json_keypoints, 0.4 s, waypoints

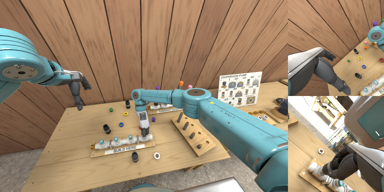R 407 -69 152, -1 2 -100, -100 1 1, 32, tips 15 21 124, 21 68 125, 4 68 125. L 441 172 439, 0 0 -100, -100 0 0, 96, tips 15 12 123, 21 -106 124, 4 -106 125. Base. Camera 122 -14 701, 72 -13 -68, -17 -98 0
{"right": {"points": [408.4, -70.4, 272.2, 433.1, -68.7, 151.9, 381.2, -68.4, 152.5], "thumb": [15.3, 21.4, 124.1], "index": [20.8, 68.2, 125.3], "middle": [4.1, 68.4, 125.1]}, "left": {"points": [440.7, 172.5, 559.3, 382.6, 172.4, 439.4, 498.6, 172.5, 439.3], "thumb": [15.2, 12.0, 123.1], "index": [21.2, -105.7, 124.2], "middle": [4.1, -106.2, 125.3]}, "base": [0.0, 0.0, 0.000]}

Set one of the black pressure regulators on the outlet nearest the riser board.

{"right": {"points": [408.3, -71.8, 253.4, 425.7, -69.1, 133.2, 388.7, -68.8, 133.6], "thumb": [16.3, 33.5, 121.9], "index": [20.3, 59.5, 123.3], "middle": [3.8, 64.1, 124.1]}, "left": {"points": [440.6, 172.4, 559.4, 382.6, 172.3, 439.5, 498.6, 172.4, 439.4]}, "base": [-0.1, 0.0, 0.000]}
